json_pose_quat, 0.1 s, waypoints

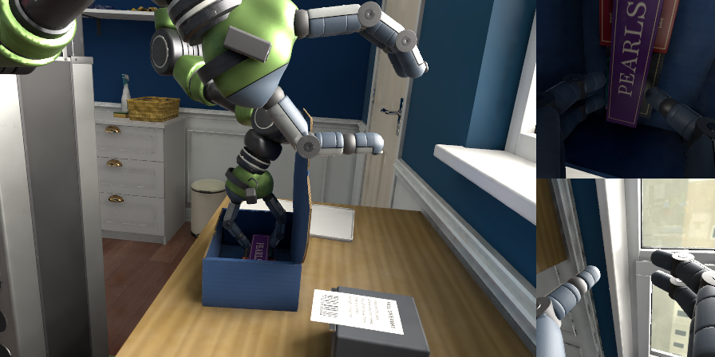R 614 -249 358, 89 34 -31, 29 12 95, 50, tips 0 -34 146, 12 32 147, -12 32 147. L 384 73 57, 20 8 -98, -91 -35 -21, 38, tips 0 28 145, 12 -27 147, -12 -27 146. Base. Camera 646 -591 378, -34 90 -27, 93 37 6
{"right": {"position": [0.614, -0.249, 0.358], "rotation": [0.333, 0.457, 0.668, 0.483], "gripper": 0.050, "thumb": [0.000, -0.034, 0.146], "index": [0.012, 0.032, 0.147], "middle": [-0.012, 0.032, 0.147]}, "left": {"position": [0.384, 0.073, 0.057], "rotation": [0.089, -0.820, 0.562, -0.058], "gripper": 0.038, "thumb": [0.000, 0.028, 0.145], "index": [0.012, -0.027, 0.147], "middle": [-0.012, -0.027, 0.146]}, "base": [0.000, 0.000, 0.000]}

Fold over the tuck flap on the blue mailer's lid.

{"right": {"rotation": [0.331, 0.458, 0.670, 0.482], "index": [0.012, 0.033, 0.147], "middle": [-0.012, 0.033, 0.147]}, "left": {"position": [0.383, 0.072, 0.057], "gripper": 0.042, "thumb": [0.000, 0.030, 0.145], "index": [0.012, -0.030, 0.147], "middle": [-0.012, -0.029, 0.146]}, "base": [0.001, 0.000, 0.000]}
